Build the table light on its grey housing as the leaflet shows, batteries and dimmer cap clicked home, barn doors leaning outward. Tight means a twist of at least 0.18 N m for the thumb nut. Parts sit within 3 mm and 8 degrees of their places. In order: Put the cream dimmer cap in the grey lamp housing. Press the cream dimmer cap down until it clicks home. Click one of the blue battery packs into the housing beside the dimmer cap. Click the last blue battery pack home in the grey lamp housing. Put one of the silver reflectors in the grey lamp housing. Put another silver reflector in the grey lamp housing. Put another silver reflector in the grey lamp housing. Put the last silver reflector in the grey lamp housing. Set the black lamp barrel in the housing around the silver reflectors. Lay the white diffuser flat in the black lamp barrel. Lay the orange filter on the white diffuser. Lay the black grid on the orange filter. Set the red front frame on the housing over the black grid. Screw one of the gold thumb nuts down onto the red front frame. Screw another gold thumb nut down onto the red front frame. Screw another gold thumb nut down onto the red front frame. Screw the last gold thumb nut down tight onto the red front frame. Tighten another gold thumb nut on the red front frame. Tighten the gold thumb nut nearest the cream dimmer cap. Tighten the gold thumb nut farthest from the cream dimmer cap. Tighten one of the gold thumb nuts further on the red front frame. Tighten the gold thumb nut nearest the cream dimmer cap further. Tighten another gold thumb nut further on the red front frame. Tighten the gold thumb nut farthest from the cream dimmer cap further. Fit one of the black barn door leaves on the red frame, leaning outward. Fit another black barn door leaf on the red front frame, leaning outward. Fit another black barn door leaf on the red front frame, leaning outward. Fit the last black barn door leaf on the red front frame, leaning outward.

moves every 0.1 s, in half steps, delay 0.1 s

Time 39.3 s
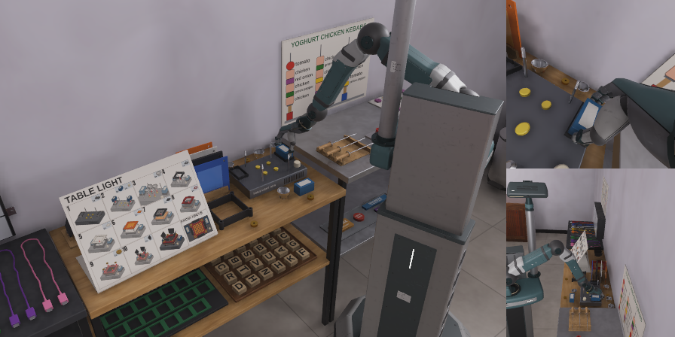C532 R520739658478596485446501584063t515506624i520584625m503584624e588615615

R504494498500500500500
hold
hold
hold
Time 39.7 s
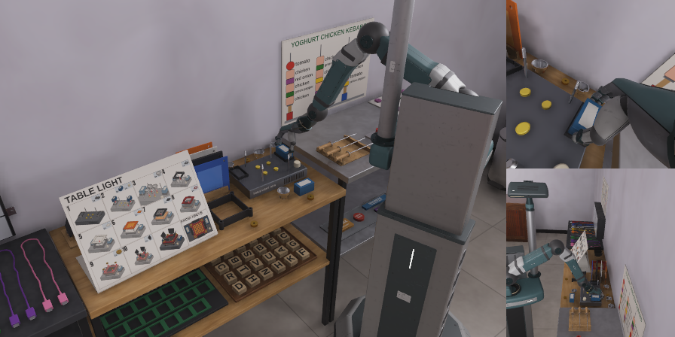C532 R520739657477596485446500584063t515507624i520584625m503585625e588614615

hold
R501498499500500500500
hold
hold
hold
R500498500500500500500
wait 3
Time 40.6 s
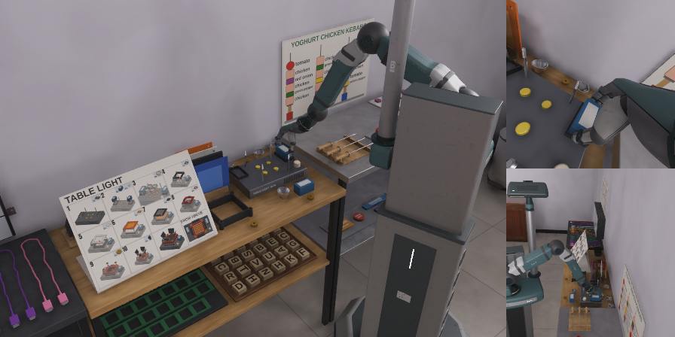C532 R520739657477596485445500584063t515506624i520584625m503585625e588614615

Rt503543491i500474496m501486498
Rt501513500i500492500m500496500
Rt500499500i500501500m500501500
R501500499t500497500i500503500m500503500
R501500499t500495499i500505500m500505500
Rt500486499i500515500m500517500
Rt500491500i501514500m501513500
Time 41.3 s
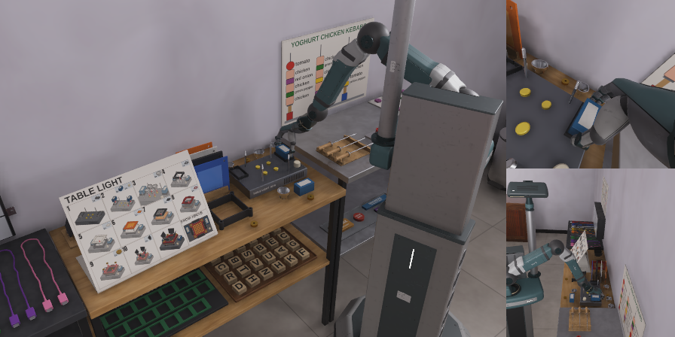C532 R520739657477596485446500584080t515498624i520593626m503593625e588614615

Rt500497500i501505499m501505500
R500496500t500504501i501497500m501497500
R501484499
R503470500
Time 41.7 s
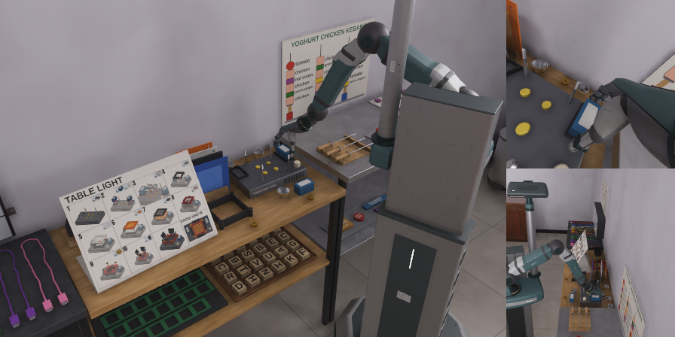C532 R520738657477596485446500584086t515496624i521597626m504597625e588613615

R503460500i500499500
R501458499
R501472499
R500488500t500501500
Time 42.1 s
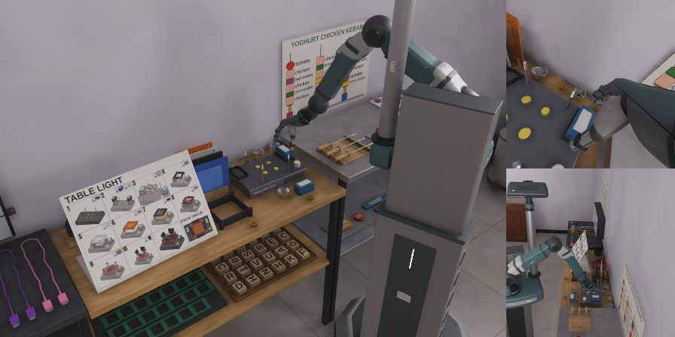C532 R521730657477596485446500584085t515496625i521596626m504597625e591608613

hold
hold
hold
R507488507499504501500t500498500i500502500m500502500
R518474519497508500500
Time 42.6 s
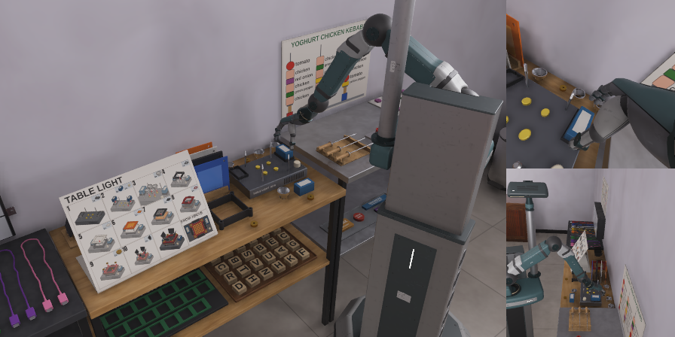C532 R521730658477596485446500584084t515497625i521596626m504597625e591607613

R534450540497512500500
R548432557499516501500
R558420566499520501500
R564420572497520500500
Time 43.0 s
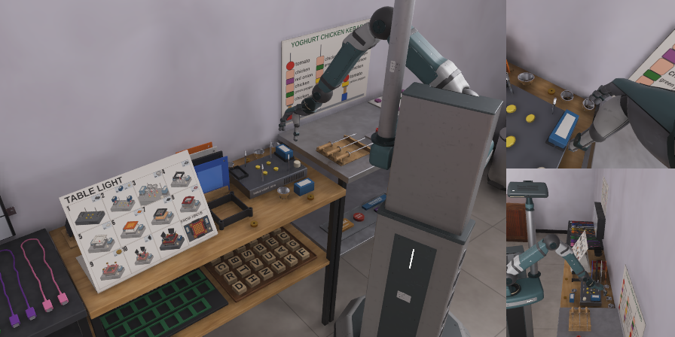C532 R527720665475596486453501588088t515495625i521598626m504599625e597601613

R570434577497522500500
R577452581499524501500
R589474584497526503500
R599490582497528503500
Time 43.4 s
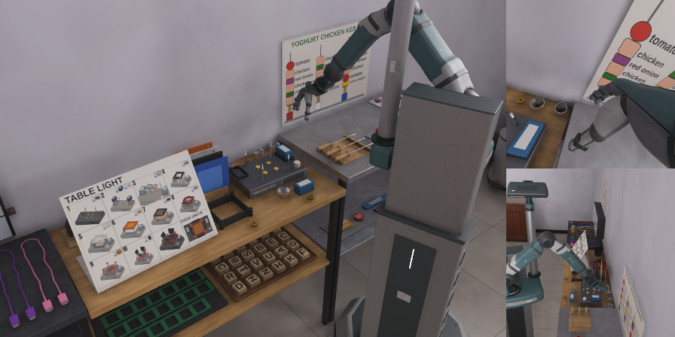C532 R541707681472595488468502595088t515495625i521598626m504599625e608593615

R606498580497528503500
R610500576497528503500
R614502572497528503500
R616502566499528501500
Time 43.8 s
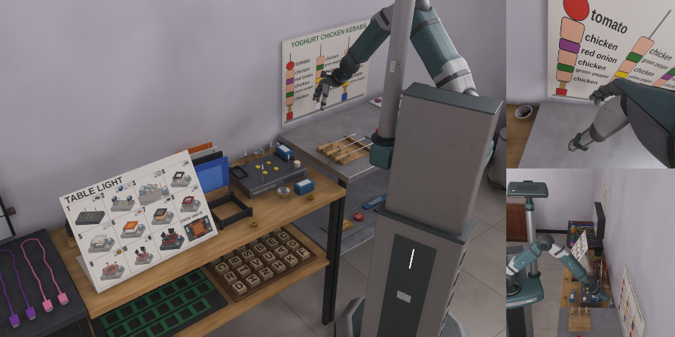C532 R564705699468594493491504599088t515495625i521598626m504599625e619593621

R619502560497528503500
R622500554497530503500
R619500549499528501500
R612500542500526503500
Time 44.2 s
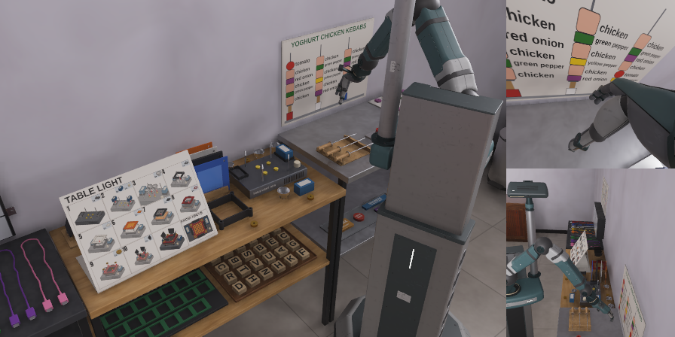C532 R588705711465594498512506599088t515495625i521598626m504599625e629593625

R584500530499518501500
R556500520500512500500
R529500510
hold
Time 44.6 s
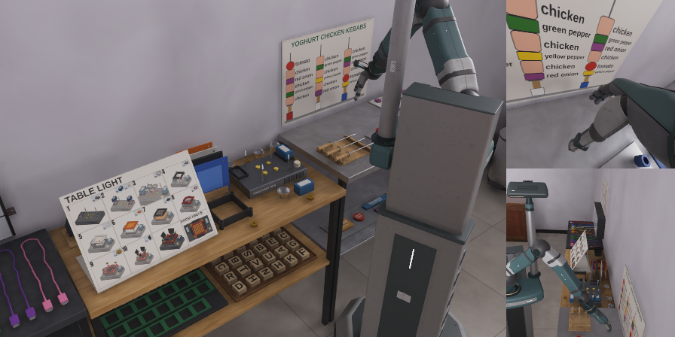C532 R602705717464593502523507597088t515495625i521598626m504599625e633593627

hold
hold
B499500499
B493500491
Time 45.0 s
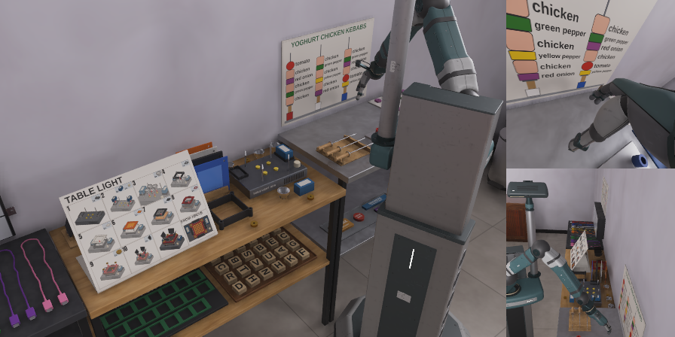C532 R604706717464593503524506597088t515495625i521598626m504599625e634593627

B481500476
R501498499 B466501457
B455502441
R501498496 B448503432
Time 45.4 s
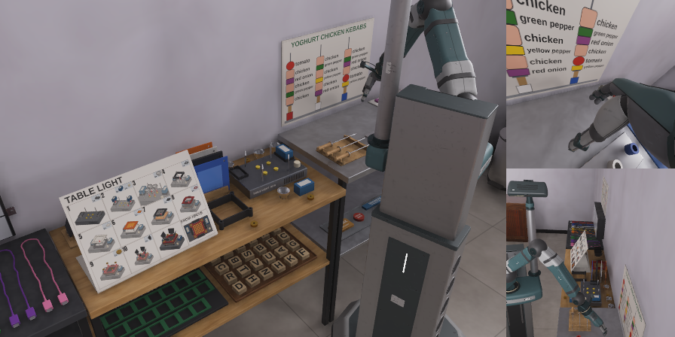C532 R611706712464593505532507595088t515495625i521598626m504599625e633593622

R501500498 B445504430
R502500501 B446504432
B451503440
B460502452
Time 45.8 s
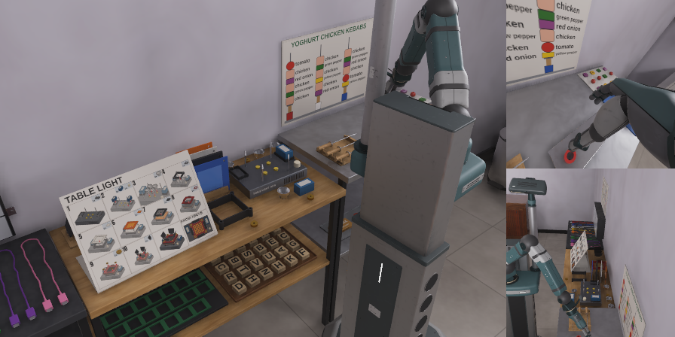C532 R629705696467593513552506585088t515495625i521598626m504599625e631593601

B473501466
R501502503 B487501483
R501502503 B494501496
R499502502 B492501502
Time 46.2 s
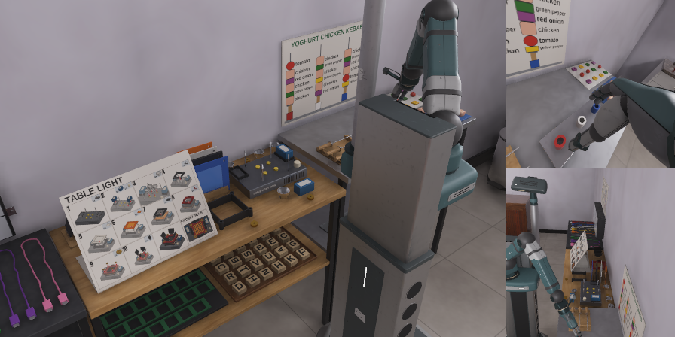C532 R633705690467593516557506582088t515495625i521598626m504599625e629593595

B484501502
B476501502
B469501503
B462500504
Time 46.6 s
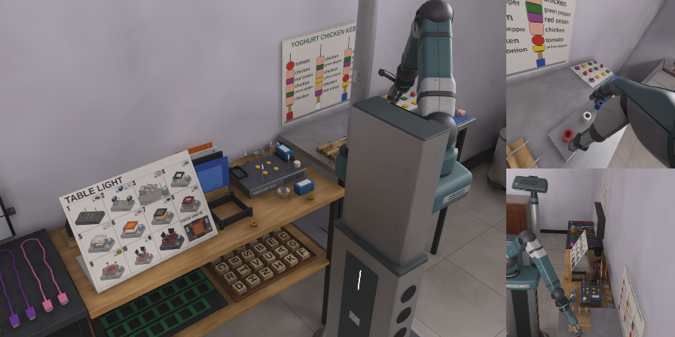C532 R627706686467593515557506582088t515495625i521598626m504599625e624593592

B456500505
B449500504
B444500502
B439500503
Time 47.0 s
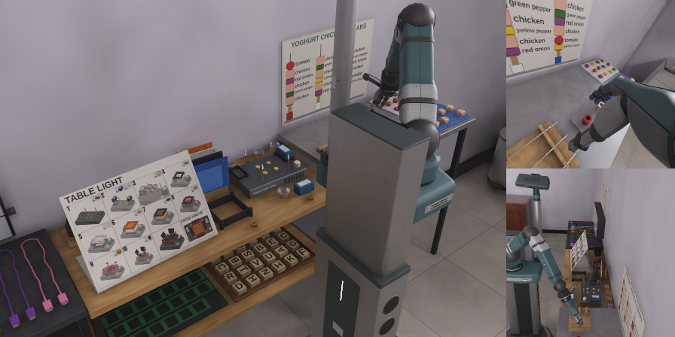C532 R609706676467593515556506582088t515495625i521598626m504599625e608593583

B435500503
B432500503
B430500503
B428500503
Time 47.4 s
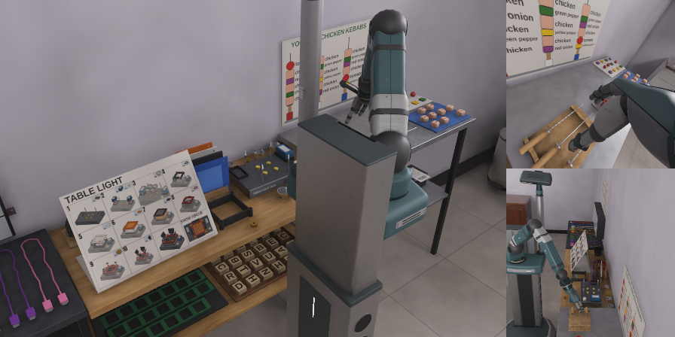C532 R582706659467593515556506583088t515495625i521598626m504599625e579593564

B426500504
B425500504
B426500504
B427500503
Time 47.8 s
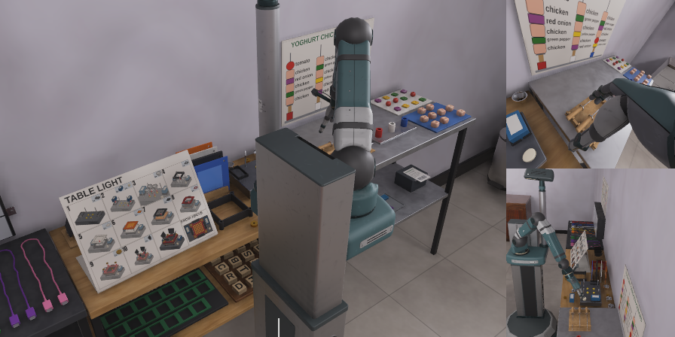C532 R554706641467593515555506583088t515495625i521598626m504599625e552593546

B429500503
B431500503
B434500504
B439500504
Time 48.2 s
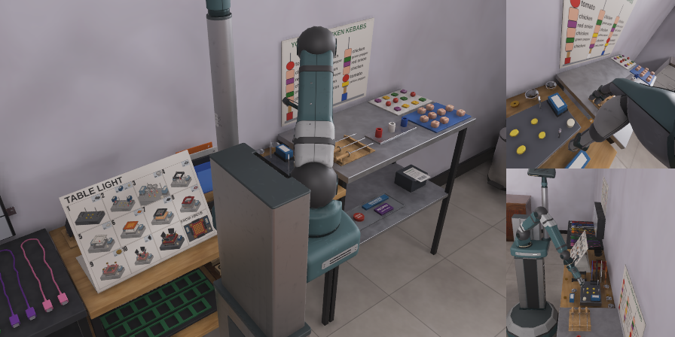C532 R529706625467593514554506584088t515495625i521598626m504599625e528593530

B444500503
B450500502
B455500502
B462500503
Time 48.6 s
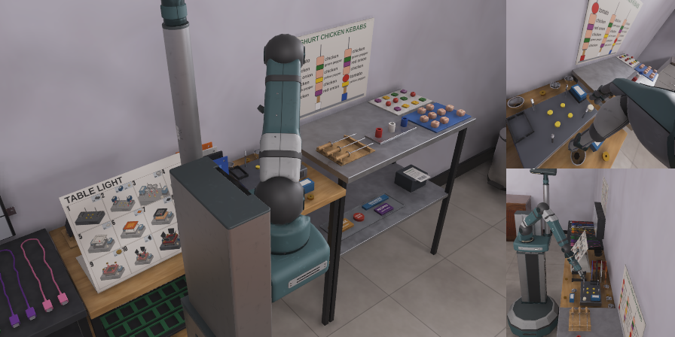C532 R512705614467593514554506584088t515495625i521598626m504599625e513593520

B468500502
B476500502
B483500501
B491500500
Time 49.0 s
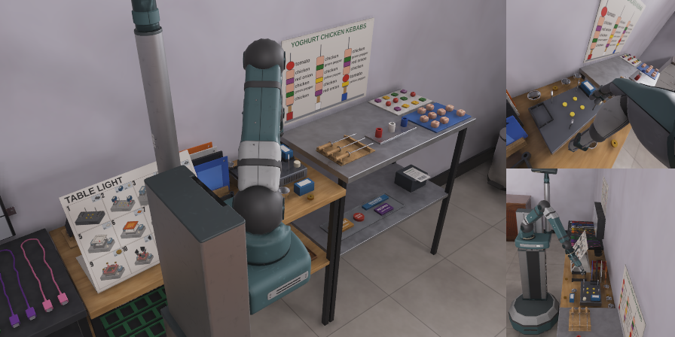C532 R501705607467593514553506584088t515495625i521598626m504599625e501593512

hold
hold
hold
hold
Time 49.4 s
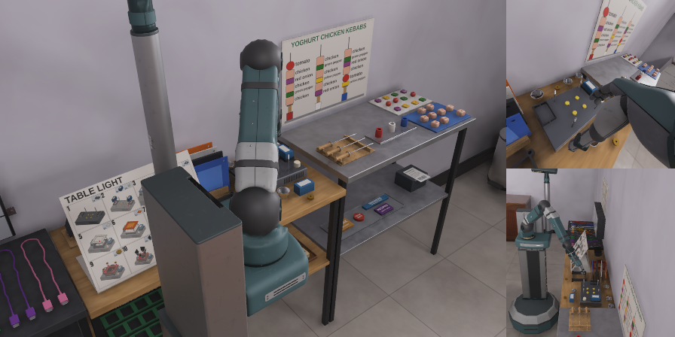C532 R500706606467593514553506584088t515495625i521598626m504599625e499593511

hold
hold
R512510503499504502500 B500500500
R528522506501508503500
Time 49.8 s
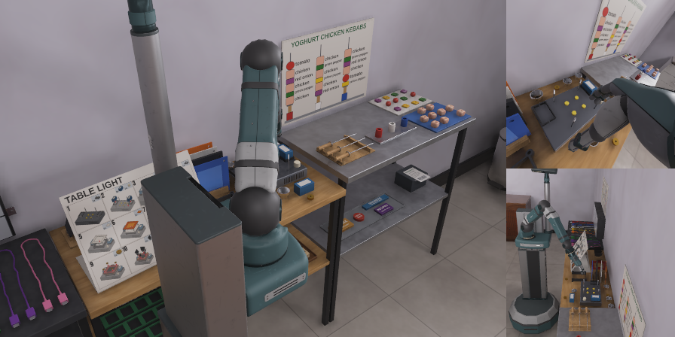C532 R500706606467593514554506584088t515495625i521598626m504599625e500593511

R554540512500516504500
R577558515499522506500
R592570516501524507500
R599574515501526507500
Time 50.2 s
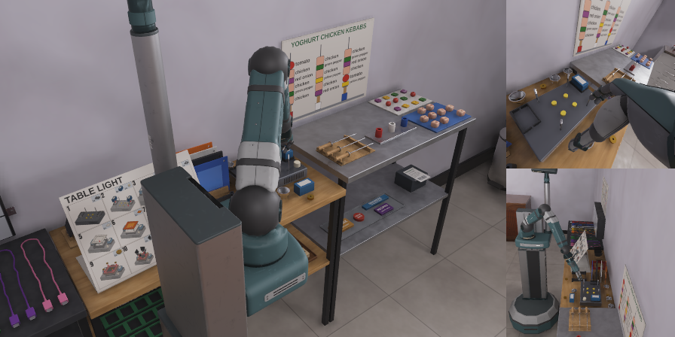C532 R512715609465592518563509577088t515495625i521598626m504599625e504599516

R601574511501526507500
R598574508501526507500
R580578504502520505500
R559576501503514503500
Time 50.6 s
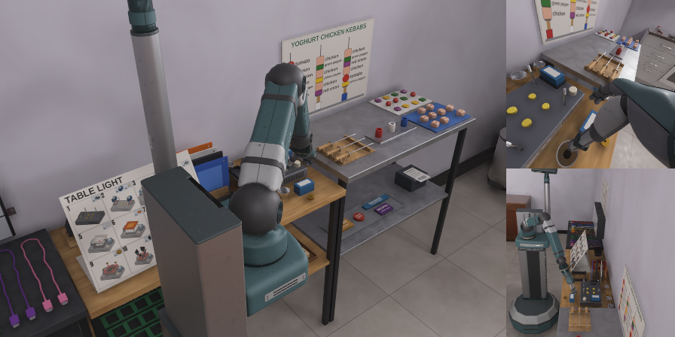C532 R532731612464590525576513564088t515495625i521598626m504599625e514612523

R536560499502508501500
R516538499
R505518498
R503506499
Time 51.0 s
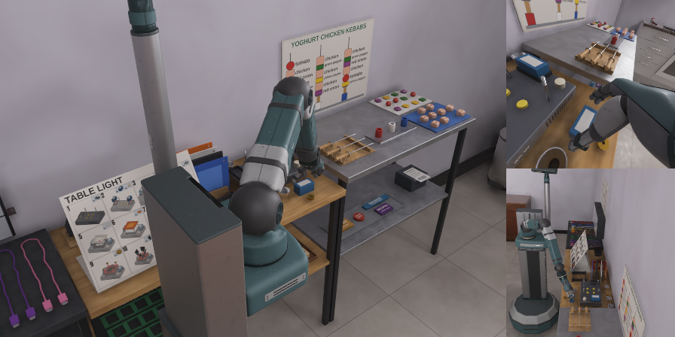C532 R537742612464589527579513560088t515495625i521598626m504599625e519622527

R503502499
hold
hold
hold
R500516500499502502500
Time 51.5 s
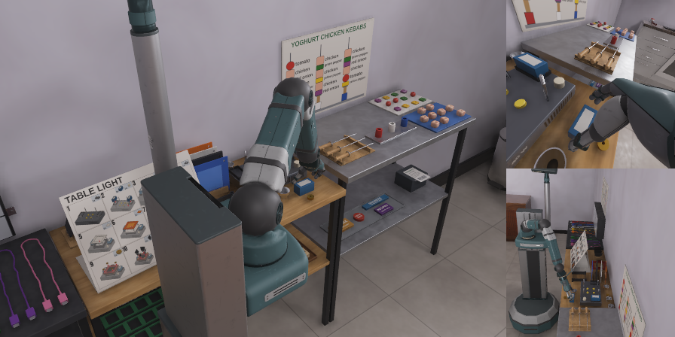C532 R538743612465589527579513560088t515495625i521598626m504599625e519623528

R500530500
R498538499
R500534500
R501520498
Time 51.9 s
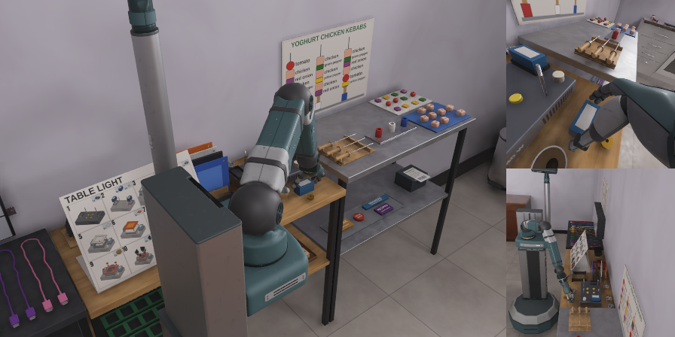C532 R538749612464589527579514560088t515495625i521598626m504599625e520628529

R501508498
hold
hold
Rt500504500i500496500m500495500
hold
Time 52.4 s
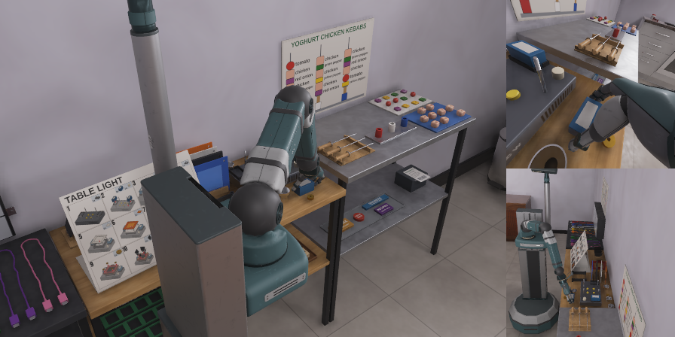C532 R538751612464589527579513560086t515496625i521597626m504598625e520629530

Ri500496500m500495500
Rt500503500i500496500m500495500
Rt500503500i500496500m500495500
Rt500503500i500496500m500495500
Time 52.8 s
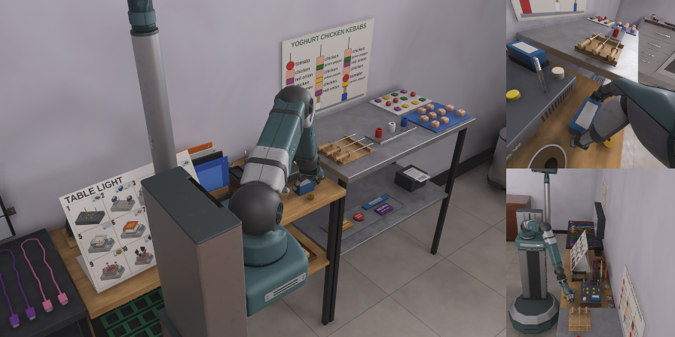C532 R538751612464589527579513560074t515501625i521591626m504591625e520629530

Rt500503500i500496500m500495500
Rt500503500i500496500m500495500
Rt500503500i500496500m500501500
Rt500498500i500496500m500501500
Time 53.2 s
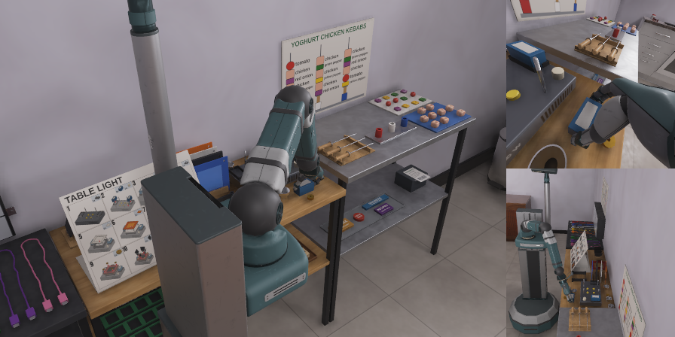C532 R538751612464589527579513560069t515503625i521587626m504587625e520629530

Rt501509500i500495500m500496499
Rt502532497i500481498m500488498
Rt504553487i499468494m500482496
Rt505556484i499464492m500480496
Rt505557481i499461490m500477495
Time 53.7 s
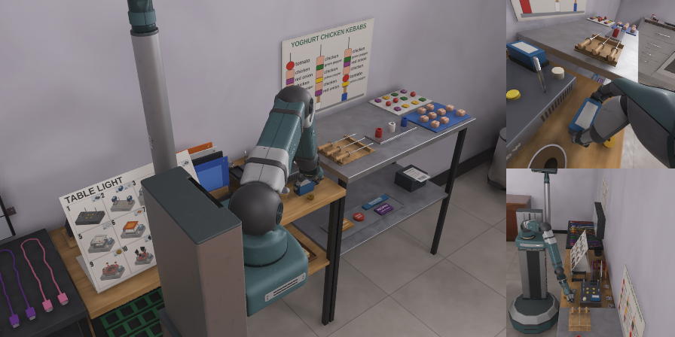C532 R538751612464589527579513560064t515506625i521585625m504586625e520629530

hold
R500498500
R500492500
R497480501
R488456503500498500500
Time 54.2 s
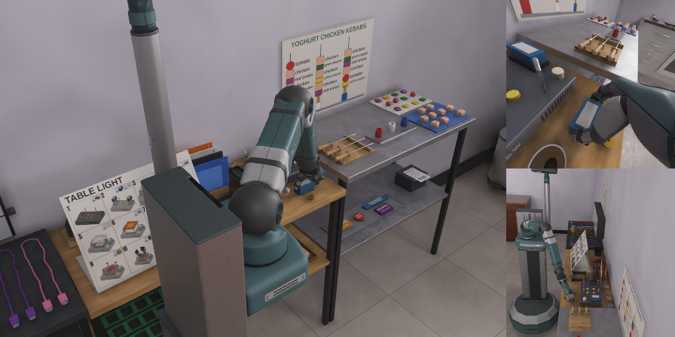C532 R538750612464589527579513560063t515507625i521586625m504586625e520629530

R476432504500496500500
R459408508500492500500
R445396510500490500500
R438388511500490500500
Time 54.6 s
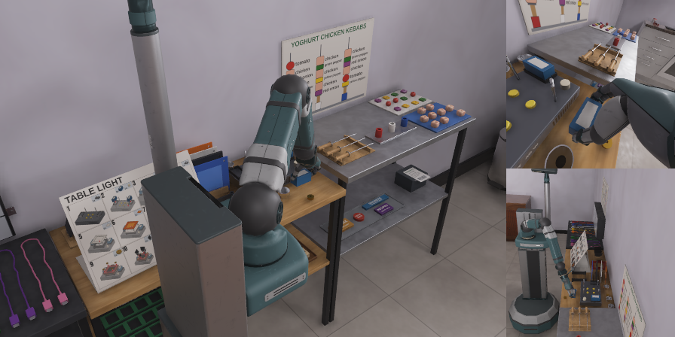C532 R533737613463589526577513562063t515507624i521586625m504586625e516619526

R437386513500490500500
R434386514500488500500
R432388515500488500500
R426400512500488500500
